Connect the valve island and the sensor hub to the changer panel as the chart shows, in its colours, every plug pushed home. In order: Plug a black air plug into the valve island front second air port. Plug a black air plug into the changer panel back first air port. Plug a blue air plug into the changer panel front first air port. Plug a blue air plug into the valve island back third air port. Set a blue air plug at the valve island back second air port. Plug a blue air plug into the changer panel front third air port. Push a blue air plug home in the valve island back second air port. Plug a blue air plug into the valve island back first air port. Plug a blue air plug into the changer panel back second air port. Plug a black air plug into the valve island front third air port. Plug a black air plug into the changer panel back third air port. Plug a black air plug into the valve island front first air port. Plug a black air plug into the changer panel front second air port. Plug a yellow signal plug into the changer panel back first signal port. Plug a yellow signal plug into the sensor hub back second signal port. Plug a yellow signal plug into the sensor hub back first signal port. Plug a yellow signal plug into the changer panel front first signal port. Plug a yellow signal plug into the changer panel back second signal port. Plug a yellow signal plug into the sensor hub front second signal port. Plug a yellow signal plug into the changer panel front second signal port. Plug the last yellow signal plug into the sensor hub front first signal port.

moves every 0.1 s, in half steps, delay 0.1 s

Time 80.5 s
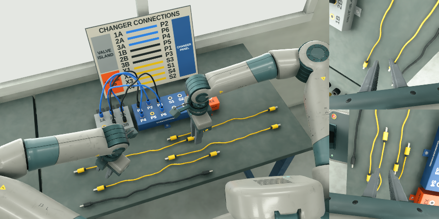C553 R522749401501600497469504595024e604667410 L440751370470595510575530441028e391659322

R527514401516506451500 L452508414441548509500
R527512403516506451500 L452506416441546511500
R524512411514506457500e365478467 L456506422445544509500
R522508423514504463500 L463504434454538508500
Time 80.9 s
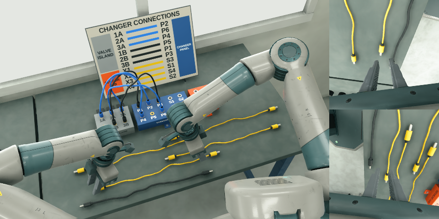C553 R526752383531595507473501596024e583660407 L431753355465593486552507415028e388663319

R515506441509502472500 L472502451466528506500
R512504459507502480500 L482500465476518505500
R507502476
L496498490494504502500
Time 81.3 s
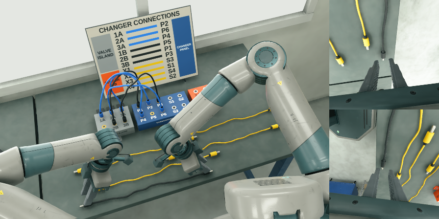C553 R529753374545588512475500597024e567657402 L426753347459588474538491408028e388664320

L500498496
hold
hold
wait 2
R502514498500502500500 L502514500
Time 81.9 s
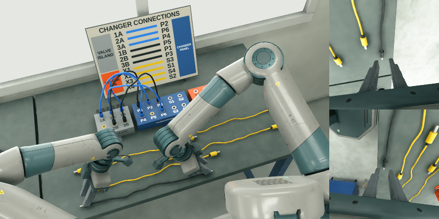C553 R529754373546588512475500597024e565657401 L426753346459587473537490408028e388664320

R502530498 L502530500500498500500
R502544498500504500500 L502544500
R500548498 L502548500
R502542496 L504540500e503518518
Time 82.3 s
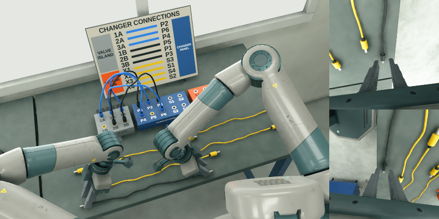C553 R529758373547588511477500597024e564660402 L426758347459587473538489408028e388666322

R502530496 L504528498
R502518498 L504516498
R502508498500500500476 L502506498500500500472
hold
